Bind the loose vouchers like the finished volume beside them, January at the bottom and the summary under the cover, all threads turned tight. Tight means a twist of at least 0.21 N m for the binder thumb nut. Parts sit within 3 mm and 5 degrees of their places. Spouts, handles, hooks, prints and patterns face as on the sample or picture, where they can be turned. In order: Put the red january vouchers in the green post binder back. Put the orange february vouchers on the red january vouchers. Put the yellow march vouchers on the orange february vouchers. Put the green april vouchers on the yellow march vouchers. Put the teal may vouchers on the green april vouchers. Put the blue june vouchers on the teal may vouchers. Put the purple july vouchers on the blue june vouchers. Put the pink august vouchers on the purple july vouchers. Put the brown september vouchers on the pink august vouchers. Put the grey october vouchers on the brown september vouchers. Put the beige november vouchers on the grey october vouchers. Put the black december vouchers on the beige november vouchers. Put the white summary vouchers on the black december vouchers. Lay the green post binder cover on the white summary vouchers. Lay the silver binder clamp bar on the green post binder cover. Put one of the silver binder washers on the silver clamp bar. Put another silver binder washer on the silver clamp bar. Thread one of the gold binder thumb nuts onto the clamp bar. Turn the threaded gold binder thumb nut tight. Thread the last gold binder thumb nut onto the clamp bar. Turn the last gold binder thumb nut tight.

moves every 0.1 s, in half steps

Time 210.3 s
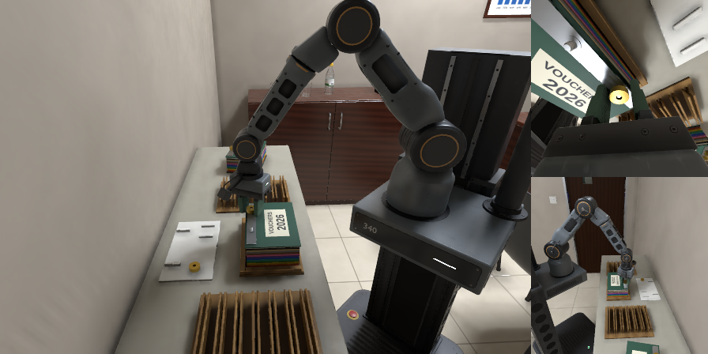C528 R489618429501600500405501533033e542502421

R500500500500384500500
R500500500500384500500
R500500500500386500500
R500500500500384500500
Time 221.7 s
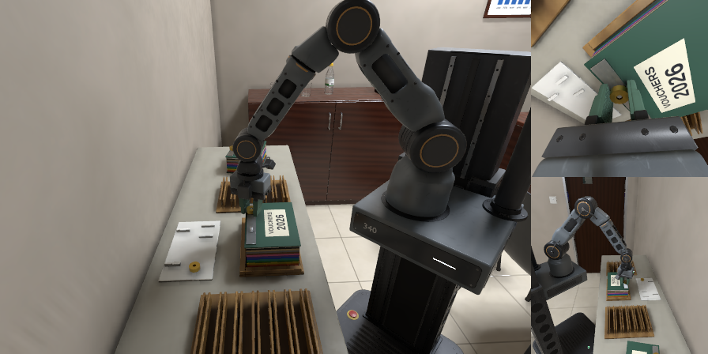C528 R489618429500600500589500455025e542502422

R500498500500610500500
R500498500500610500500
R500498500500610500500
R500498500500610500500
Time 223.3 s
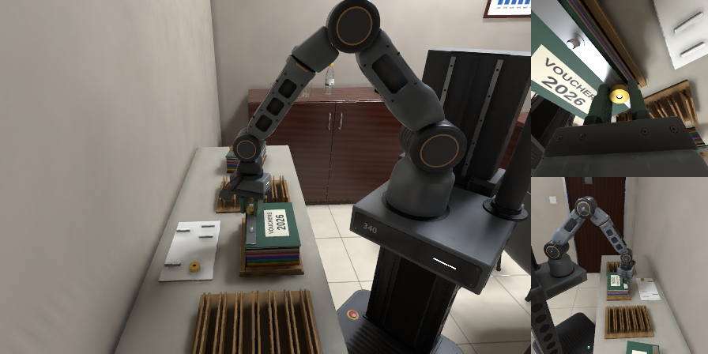C528 R489618429501600500412501547028e542502421

R500500500500566500500
R500500500500526500500
hold
R500500500500502500491
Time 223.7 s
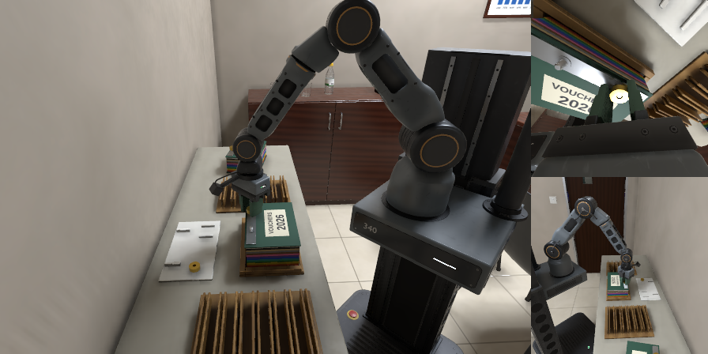C528 R489618429501600500429501570025e542502421

hold
hold
R500500500500532500500
R500500500500558500500
R500500500500546500500
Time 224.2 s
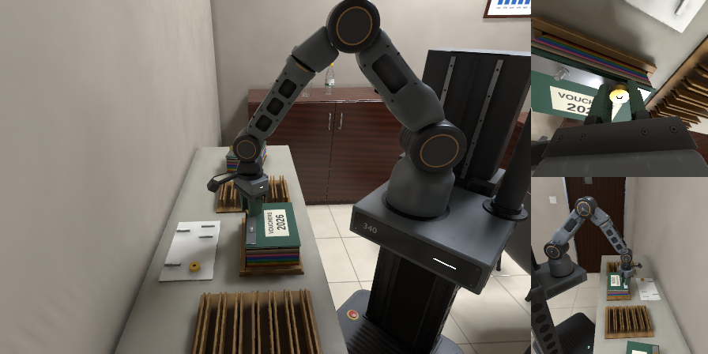C528 R489618429501600500448501585027e542502421

R500500500500520500500
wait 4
R500500500500500500510
R500500500500500500508
hold
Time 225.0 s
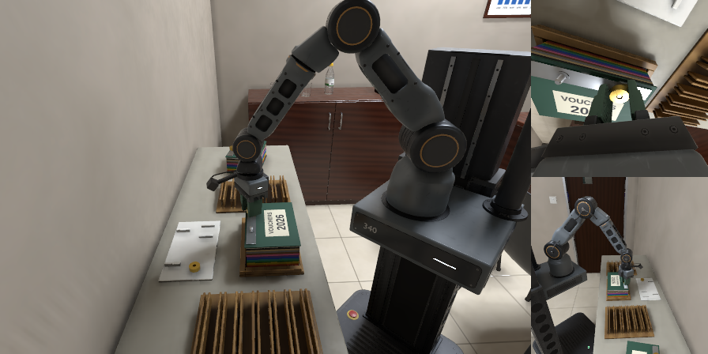C528 R489618429501600500451501587027e542502421

hold
hold
hold
R500500500500476500500
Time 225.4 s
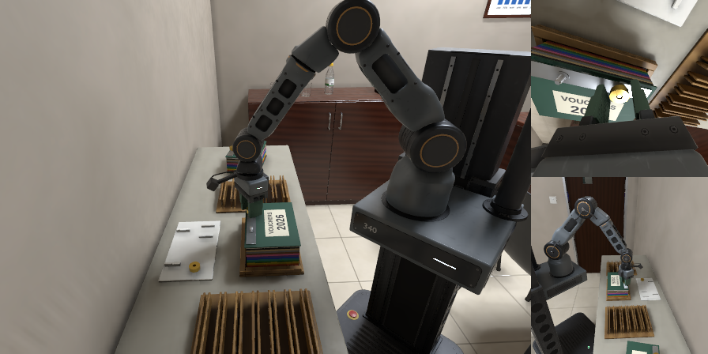C528 R489618429501600500451501587035e542502422

R500500500500434500500
R500500500500400500500
R500500500500388500500
R500500500500388500500
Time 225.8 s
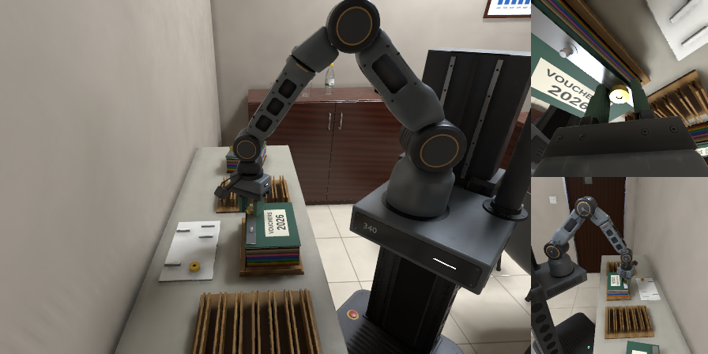C528 R489618429501600500410501543035e542502421

R500500500500388500500
R500500500500388500500
R500500500500388500500
R500500500500388500500
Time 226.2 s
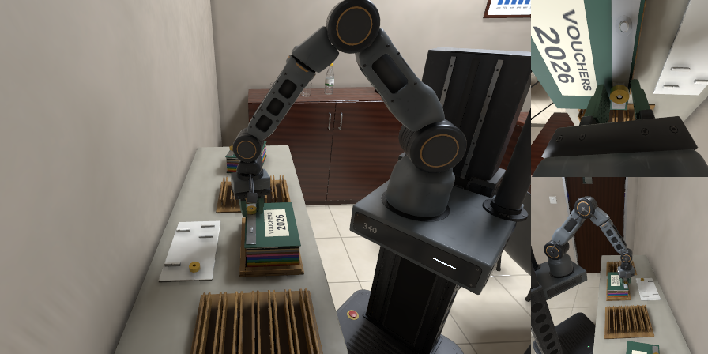C528 R489618429500600500406500465035e542502421

R500498500500386500500
R500498500500386500500
R500500500500388500500
R499492498500408500500
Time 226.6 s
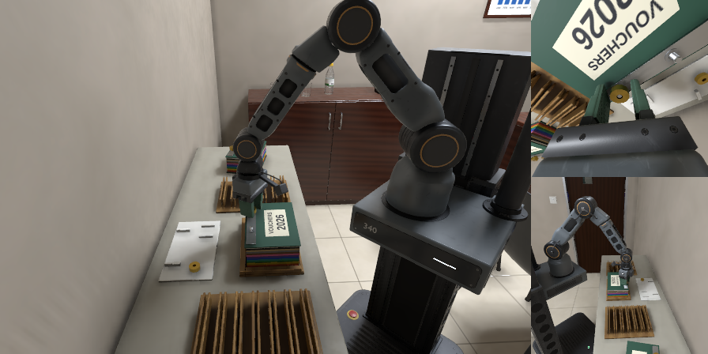C528 R489618429500600500462500408035e542502421

R499478498500444500500
R491466492500466500500
R482462481500468500500
R465470467500464500500
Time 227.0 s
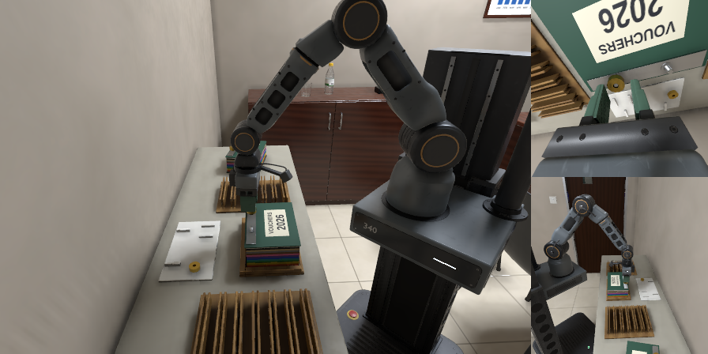C528 R487612427500600500495500400035e544500420

R452484454500462500500
R443496446500462500500
R441500445500462500500
R443502443500460500500
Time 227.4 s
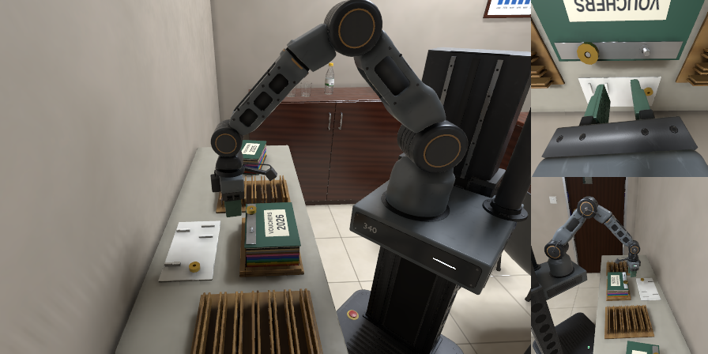C528 R476610417500600500523500403035e539504415

R444502445500460500500
R447508448500460500500
R451516453500460500500
R457526460500462500500
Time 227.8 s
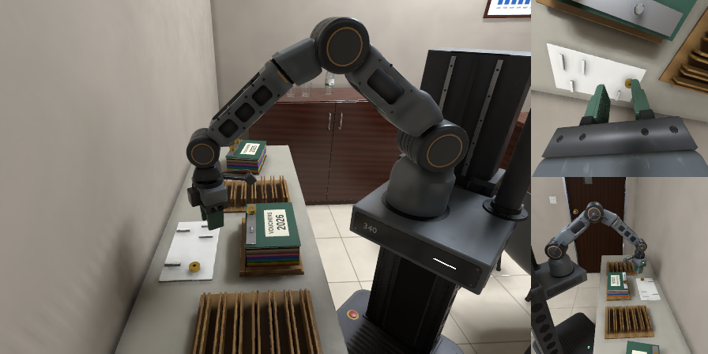C528 R464612406501600500551500414035e532511410

R464536465498462501500
R469544471498460501500
R474552475500460500500
R478556479500462500500
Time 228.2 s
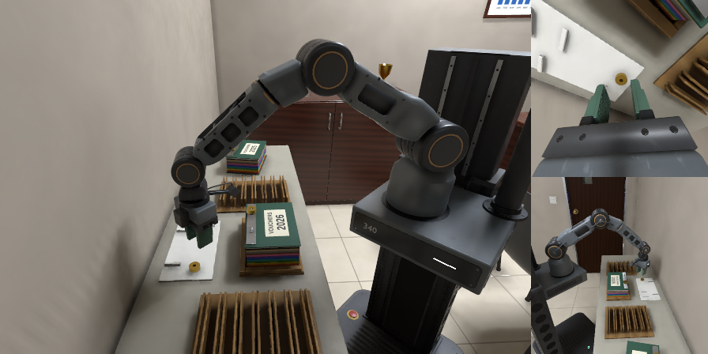C528 R457620399501600500573500432035e526521407

R480556482500462500500
R484548484498468501500
R487536487498476501500
R492520494500486500500
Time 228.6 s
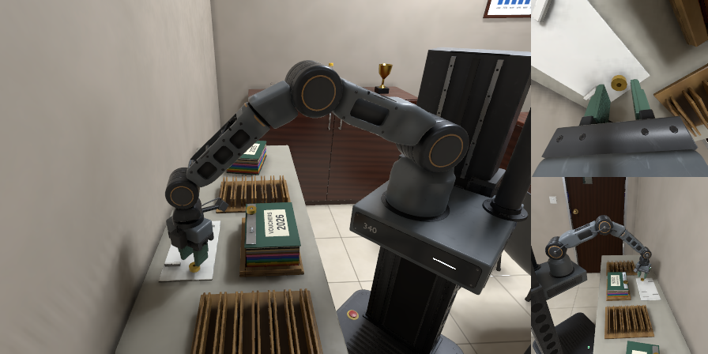C528 R454631396501600500587499451035e521530405

R497508497501494502500
hold
hold
hold
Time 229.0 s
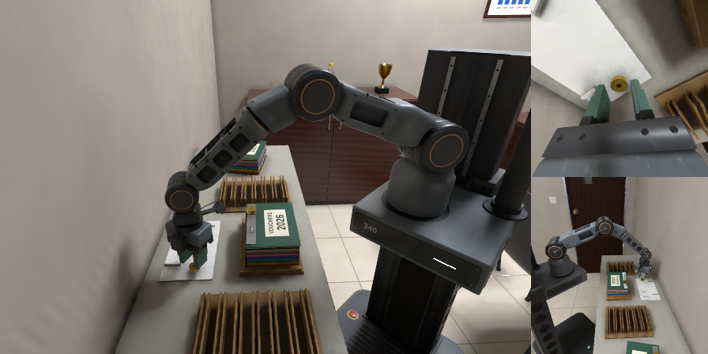C528 R454632396500600500588500453035e521531404

R498514501
R498528501
R501536502
R500528500
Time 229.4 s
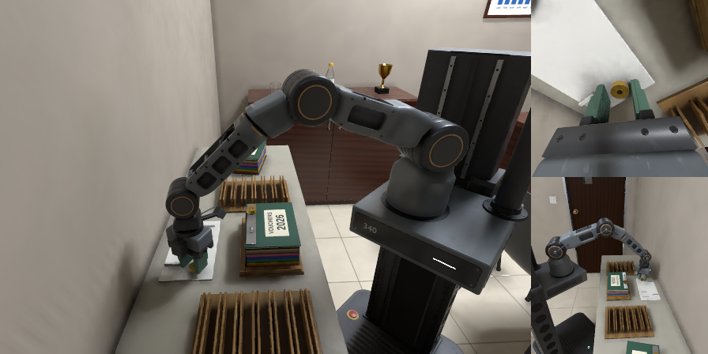C528 R454636396500600500588500453035e520534404

R500516500
hold
hold
R500500500500500500465
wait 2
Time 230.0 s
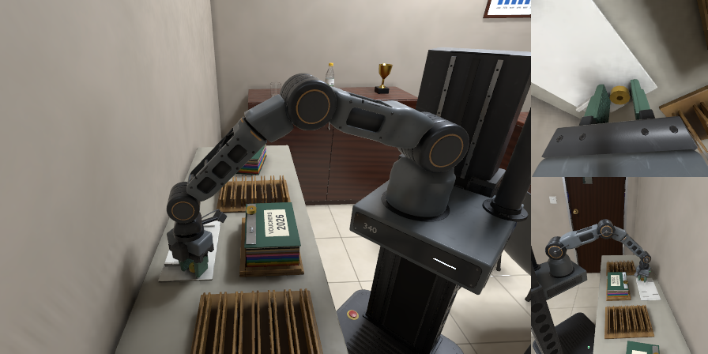C528 R453638396500600500588500453035e519535404

hold
hold
hold
R503498500
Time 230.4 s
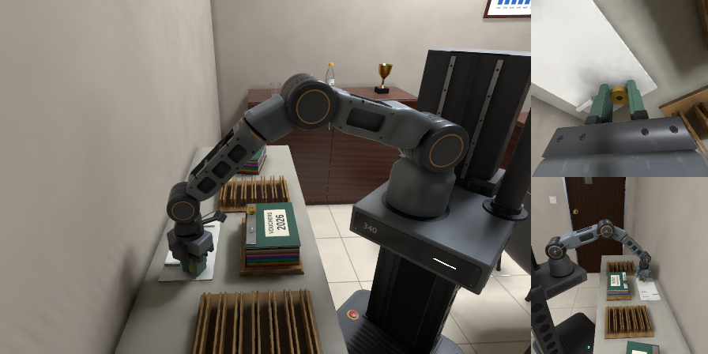C528 R453638396500600500588500453025e519535404

R504480502
R507456502500498500500
R516426507500496500500
R530408511499494498500
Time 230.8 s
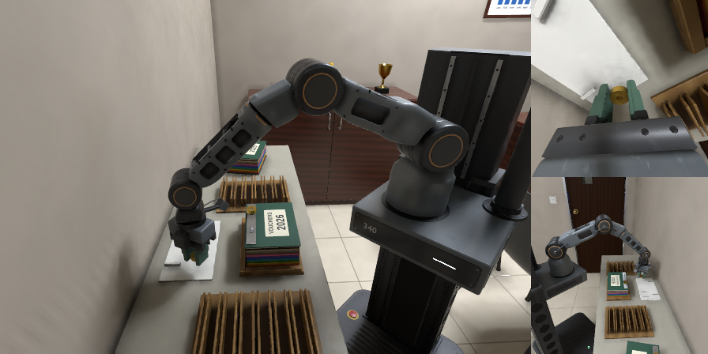C528 R456628397500600500589500455025e522528405

R545400517499492498500
R560410523500490500500
R579436530502488499500
R596462535500488497500
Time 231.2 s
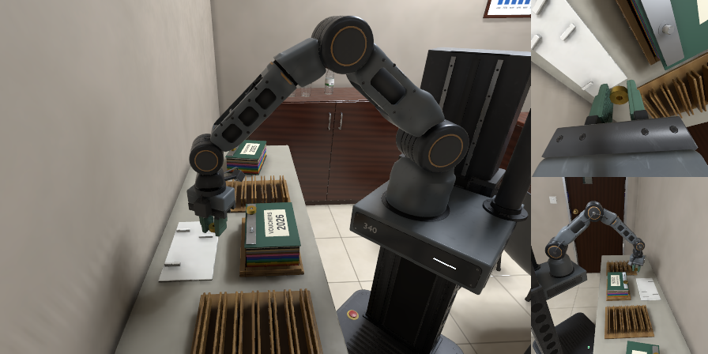C528 R470611402500600500592500461025e534510408

R601486538500488497500
R596500535500490500500
R574512527500492500500
R547520519
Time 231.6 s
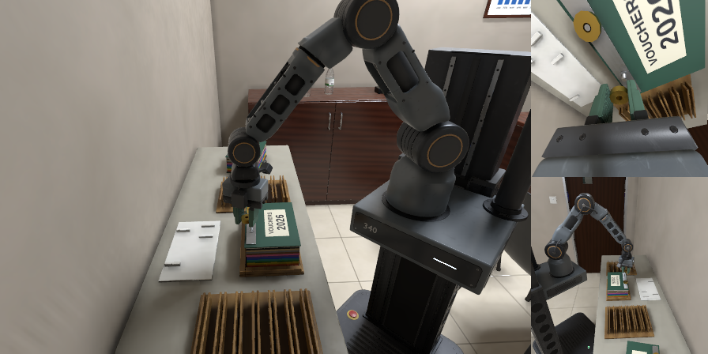C528 R488612408500600500595500468025e545499412

R520516509
hold
hold
hold
hold
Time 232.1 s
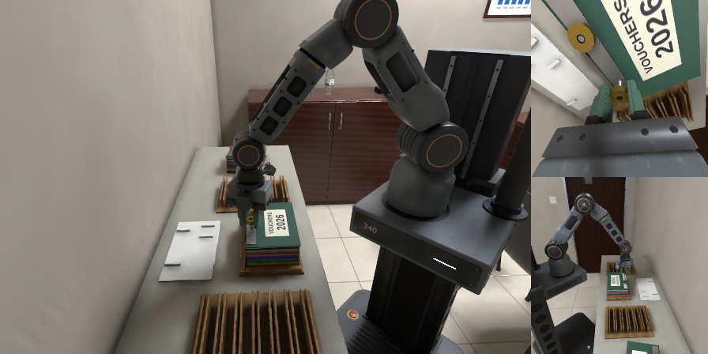C528 R489613409500600500595500468025e545499412

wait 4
R502506499
R502510499
R500510500
R498506501
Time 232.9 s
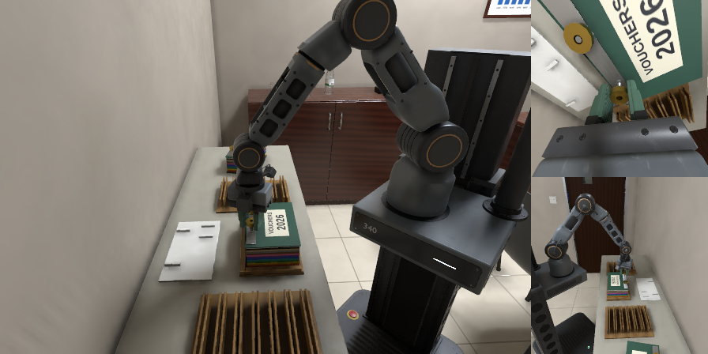C528 R489615409500600500595500468025e544500412

R498504501
hold
R500500497
hold
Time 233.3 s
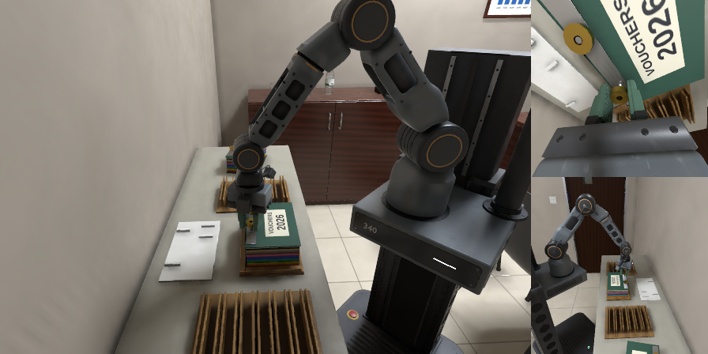C528 R489615409500600500595500468025e544500412

R502502499
R501502502
R501502502
hold
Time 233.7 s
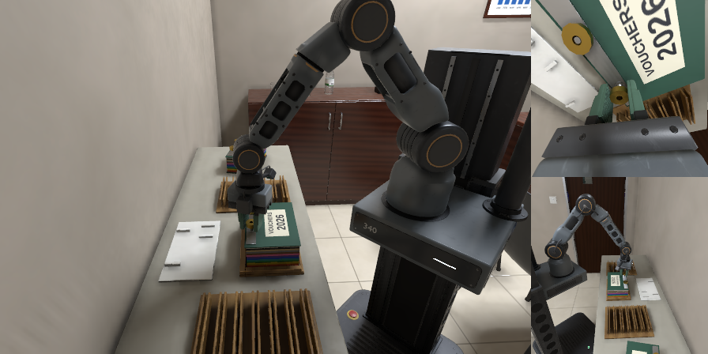C528 R489616409500600500595500468025e544500412

R500500500
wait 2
R500506500500484500500
R500512500500470500500
R500512500500476500500
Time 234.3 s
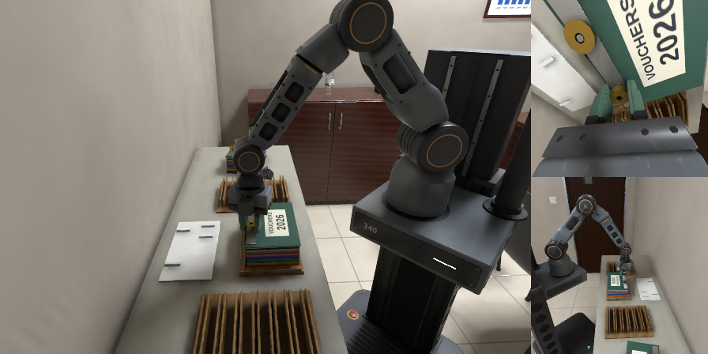C528 R489617409500600500597500478025e543501412

R500506500500498500500
R500504500500542500500
R500504500500582500500
R500504500500604500500
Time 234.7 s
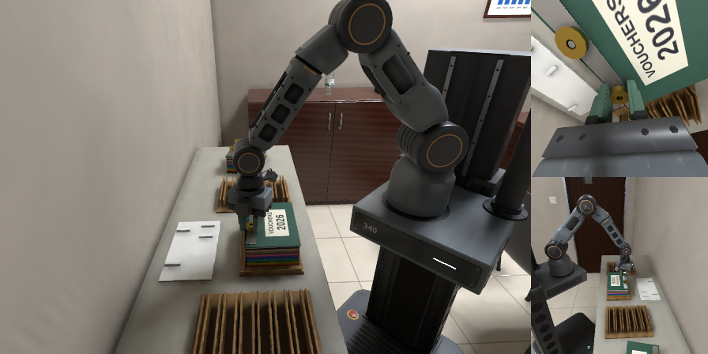C528 R489617409500600500589500454025e542501412

R500504500500608500500
R500504500500610500500
R500504500500610500500
R500504500500608500500
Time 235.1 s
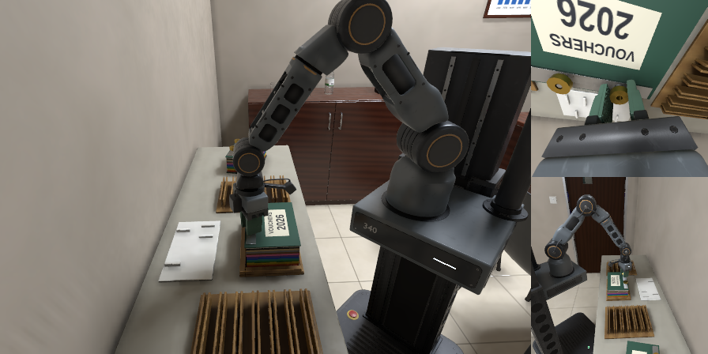C528 R489617409500600500532500405025e542501412

R500502500500608500500
R500502500500608500500
R500502500500608500500
R500502500500608500500
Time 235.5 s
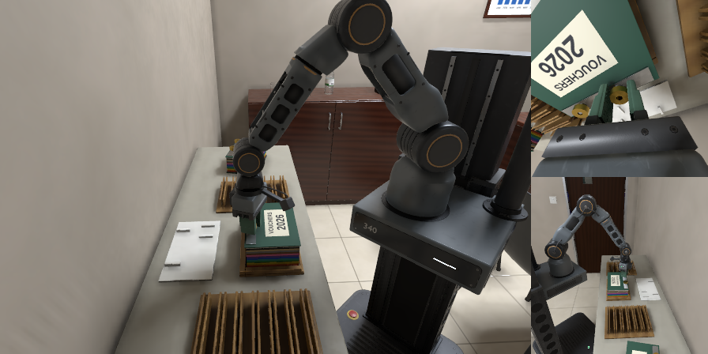C528 R489617409500600500457500410025e542501412

R500502500500608500500
R500502500500608500500
R500502500500606500500
R500502500500606500500
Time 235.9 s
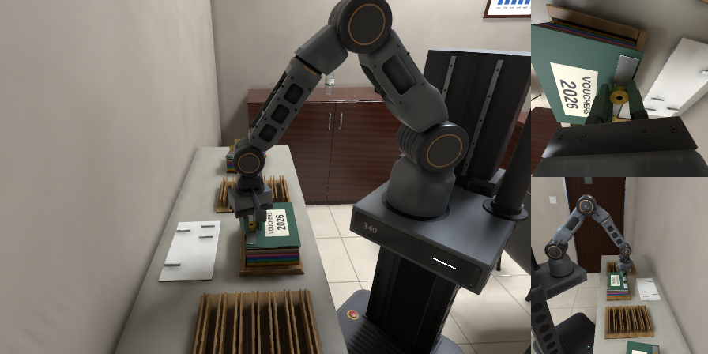C528 R489617409500600500406500466025e542501412

R500502500500606500500
R499502498500606500500
R499502498500608500500
R499502498500606500500
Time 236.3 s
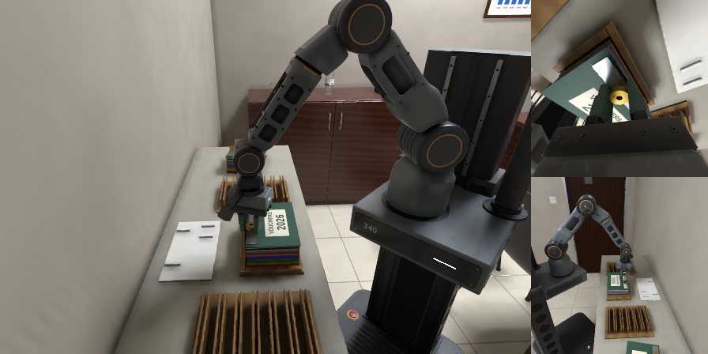C528 R489617409501600500409500541025e542501412

R499502498500606500500
R499502498500606500500
R499502498500600500510
R499502498500564500508
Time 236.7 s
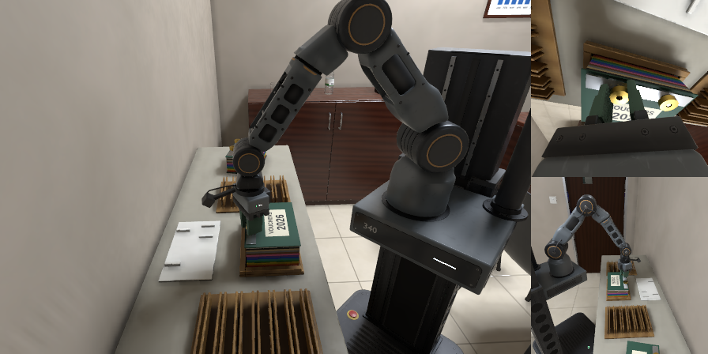C528 R489617409501600500461500592025e542502412

R500502500500526500500
hold
hold
hold
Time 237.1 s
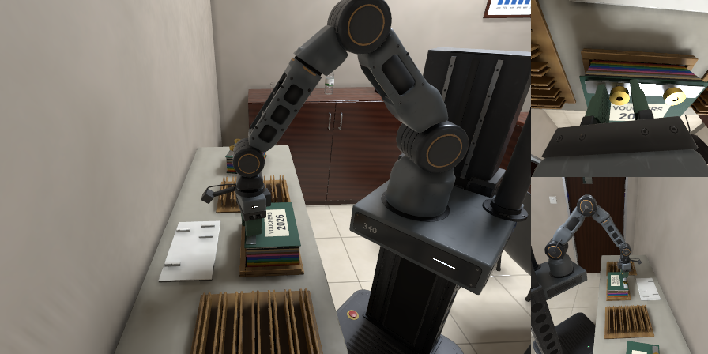C528 R489618409501600500472500596033e542502412

hold
hold
R500500500500452500500
R499500498500406500500
R499500498500386500500
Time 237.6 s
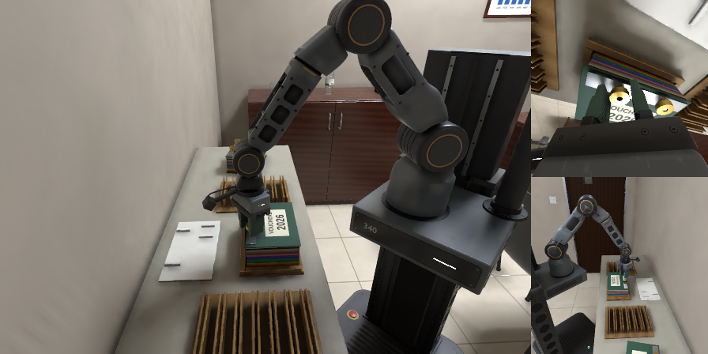C528 R489618409501600500435500576033e542502412

R500500500500386500500
R501500502500384500500
R500500500500384500500
R500500500500386500500
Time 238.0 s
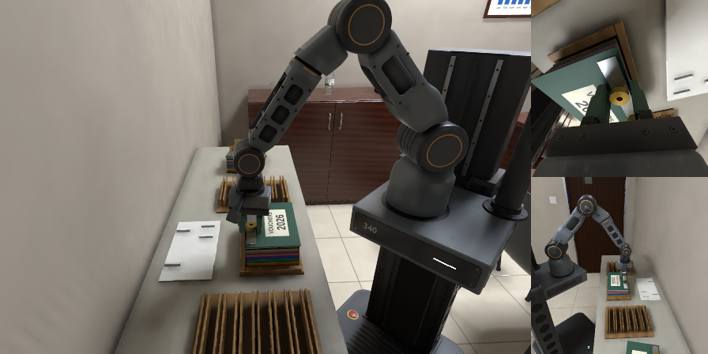C528 R489618409500600500400500503033e542502412

R500500500500386500500
R500500500500384500500
R500500500500384500500
R500500500500384500500
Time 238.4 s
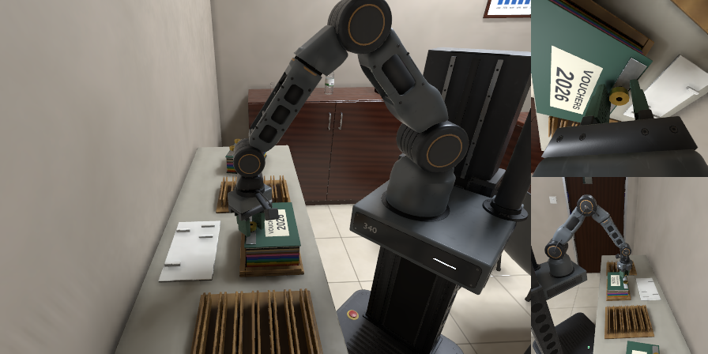C528 R489618409500600500431500428033e542502412

R500500500500384500500
R500500500500386500500
R500500500500386500500
R500500500502384499500
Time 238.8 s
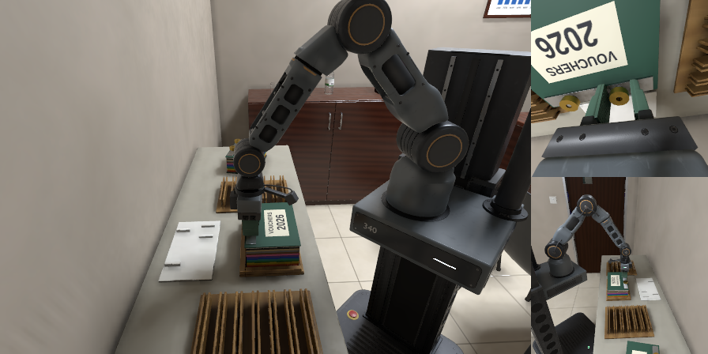C528 R489618409500600500507500400033e542502412

R500500500502384499500
R500500500500386500500
R500500500500386500500
R500500500500386500500
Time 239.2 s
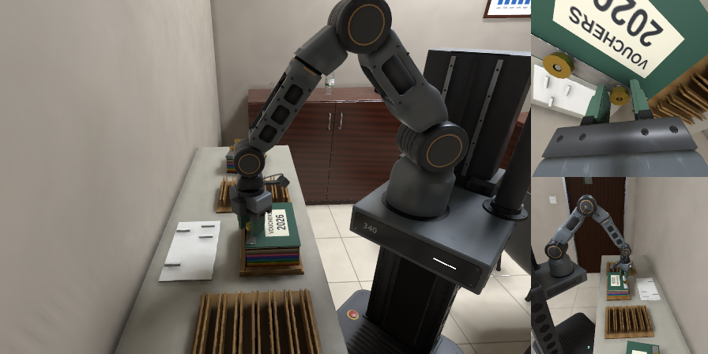C528 R489618409500600500578500438033e542502412

R500500500500384500500
R500500500500384500500
R500500500500386500500
R500500500500386500500
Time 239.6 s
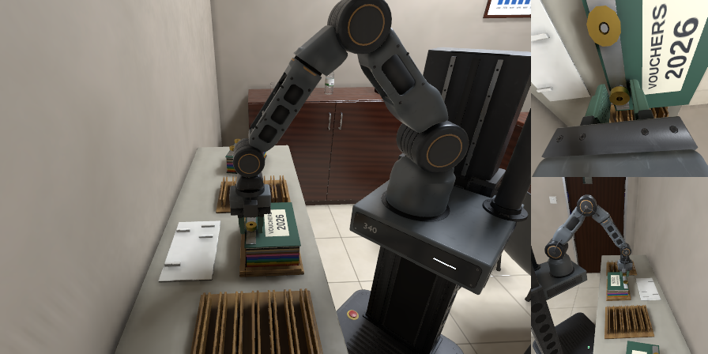C528 R489618409500600500599500516033e542502412

R500500500500384500500
R500500500500384500500
R500500500500384500500
R500500500500384500500
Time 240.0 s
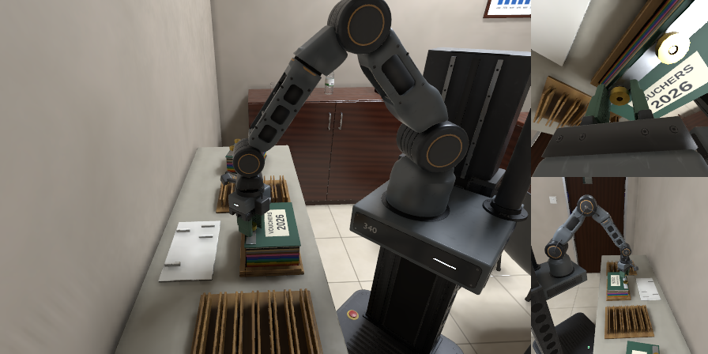C528 R489618409501600500554500584033e542502412

R500498500500394500500
R500498500500432500500
R500500500500472500500
hold
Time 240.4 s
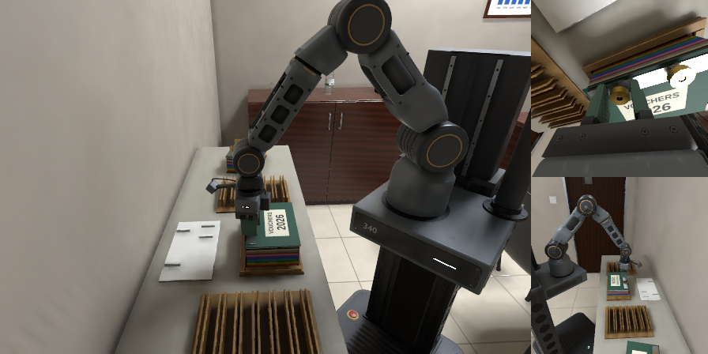C528 R489618409501600500515500599033e542502412

R500500500500500500491
hold
hold
hold
R500500500500500500491
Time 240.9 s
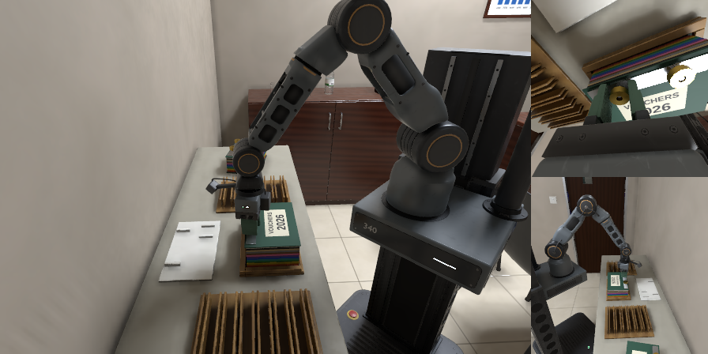C528 R489618409501600500516500599027e542502412

hold
R500500500500508500500
R500500500500548500491
R500500500500590500500
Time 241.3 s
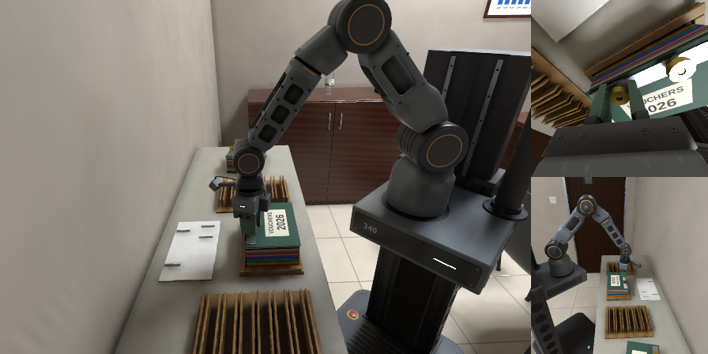C528 R489618409501600500537500593027e542502412

R500500500500610500500
R500500500500614500500
R500500500500614500500
R500500500500616500500
